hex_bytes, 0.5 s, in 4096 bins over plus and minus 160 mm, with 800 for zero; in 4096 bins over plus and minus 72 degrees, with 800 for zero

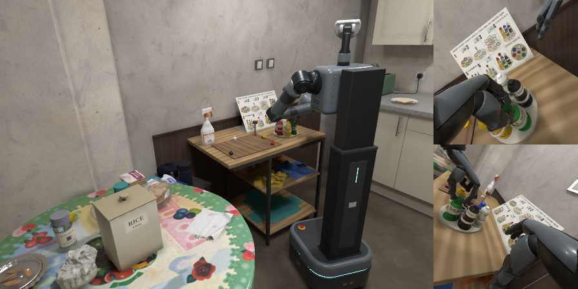R 689 627 2228, -29 96 1, -96 -29 6, 96, tips 17 -13 122, 29 106 123, 6 107 125, -18 107 121. L 555 655 2027, 3 100 7, 64 4 -77, 19, tips 17 -28 124, 25 -63 126, 6 -63 124, -14 -43 56. Base. Camera 762, -2 37 93, 100 5 0

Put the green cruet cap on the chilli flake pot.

800800800800800800017800800800800800800800800800800800800800800800800800800C077E78C282B80D77E8268007B9811800800800800800800
